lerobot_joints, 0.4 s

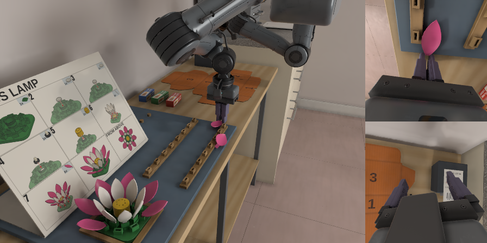R joints -5 3 -1 123 30 -80 -51, 494 -309 133, 60 -11 -79, 27 -90 33, 94. L joints 49 56 -96 137 -73 -44 74, 187 208 25, 0 -5 -100, 100 0 0, 9. Torso joints 434. Base. Camera -158 1121 512, 43 -78 -46, -88 -48 0
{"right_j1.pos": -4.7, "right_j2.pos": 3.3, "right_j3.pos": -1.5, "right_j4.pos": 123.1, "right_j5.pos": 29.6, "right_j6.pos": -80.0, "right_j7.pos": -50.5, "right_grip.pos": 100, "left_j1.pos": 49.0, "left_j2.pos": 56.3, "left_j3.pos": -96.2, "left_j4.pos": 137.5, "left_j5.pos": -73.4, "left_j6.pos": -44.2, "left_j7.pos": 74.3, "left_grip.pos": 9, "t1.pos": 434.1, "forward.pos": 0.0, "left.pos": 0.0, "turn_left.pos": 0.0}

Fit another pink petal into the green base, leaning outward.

{"right_j1.pos": -4.7, "right_j2.pos": 3.3, "right_j3.pos": -1.5, "right_j4.pos": 123.1, "right_j5.pos": 29.6, "right_j6.pos": -80.0, "right_j7.pos": -50.5, "right_grip.pos": 100, "left_j1.pos": 49.4, "left_j2.pos": 56.5, "left_j3.pos": -96.0, "left_j4.pos": 138.5, "left_j5.pos": -74.3, "left_j6.pos": -43.7, "left_j7.pos": 75.4, "left_grip.pos": 6, "t1.pos": 434.0, "forward.pos": -0.1, "left.pos": 0.1, "turn_left.pos": 0.0}
